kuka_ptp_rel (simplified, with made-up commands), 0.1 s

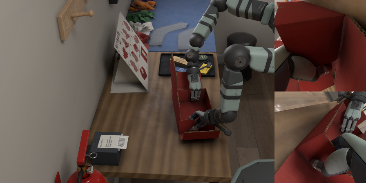R joints 100 35 47 97 17 -23 -115, 450 -98 24, 0 3 -100, -6 100 3, 1, tips 12 34 102, 14 47 104, 3 48 104, -10 49 102. L joints 109 4 -9 111 -55 30 -125, 493 123 24, 67 3 -74, -3 100 1, 0, tips 14 -36 104, 17 -46 106, 3 -44 105, -10 -42 101. Torso joints 715. Base. Camera 634 1405 1105, 5 -82 -57, -100 -3 -5

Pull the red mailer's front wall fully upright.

R: GRIP(4.5)
R: SET_thumb({thumb_x 0.0, thumb_y -2.8, thumb_z 0.4})
R: SET_index({index_x -0.6, index_y 2.9, index_z 0.1})
R: SET_middle({middle_x 0.2, middle_y 2.3, middle_z 0.0})
R: SET_ring({ring_x 0.1, ring_y 2.6, ring_z 0.0})
